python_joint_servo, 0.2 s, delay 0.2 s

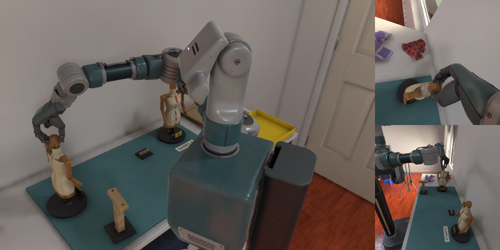R joints 103 36 -94 97 79 -68 34, 596 -49 296, -4 -13 -99, 88 46 -10, 23, tips 15 26 125, 24 63 125, 6 64 125, -10 43 56, -22 42 51. Torso joints 727. Base. Camera -102 528 891, 34 -77 -54, -90 -43 5
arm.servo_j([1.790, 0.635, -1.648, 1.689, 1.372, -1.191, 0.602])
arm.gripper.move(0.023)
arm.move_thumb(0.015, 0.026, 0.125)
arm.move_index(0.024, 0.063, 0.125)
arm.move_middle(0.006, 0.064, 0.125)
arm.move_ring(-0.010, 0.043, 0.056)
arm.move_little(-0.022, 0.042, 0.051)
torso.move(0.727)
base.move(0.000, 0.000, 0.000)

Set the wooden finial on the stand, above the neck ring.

arm.servo_j([1.780, 0.637, -1.651, 1.693, 1.361, -1.184, 0.607])
arm.gripper.move(0.008)
arm.move_thumb(0.015, 0.041, 0.121)
arm.move_index(0.023, 0.059, 0.124)
arm.move_middle(0.006, 0.054, 0.121)
arm.move_little(-0.021, 0.042, 0.051)
